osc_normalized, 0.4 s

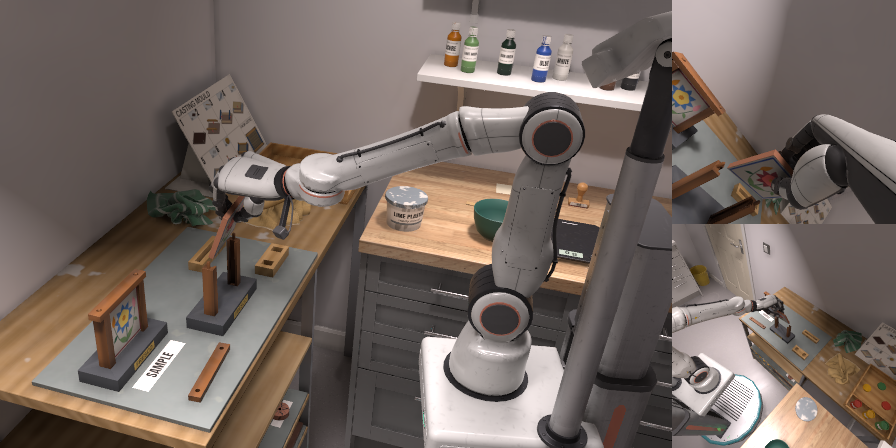R 617 -192 280, 29 -52 -80, 89 -16 43, 6, tips 20 50 177, 34 76 179, 9 78 177, -14 60 80, -31 59 73. Base. Camera 350 1090 981, 3 -87 -48, -100 -6 6

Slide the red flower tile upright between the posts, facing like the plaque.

[0.009, -0.002, -0.061, 0.023, -0.051, -0.056, 1.00, 0.000, 0.000, 0.000, 0.000, 0.000, 0.000, 0.000, 0.000, 0.000, 0.000, 0.000, 0.000, 0.000, 0.000, 0.000, 0.000, 0.000, 0.000]
